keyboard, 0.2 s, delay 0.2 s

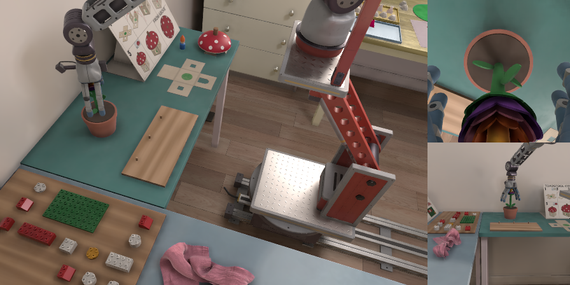R -323 786 845, 1 100 0, -23 0 97, 126, tips 18 -74 146, 18 74 146, -18 74 147, -18 -74 147. Camera 938, 6 76 65, 100 -8 0

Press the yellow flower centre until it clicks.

> f6
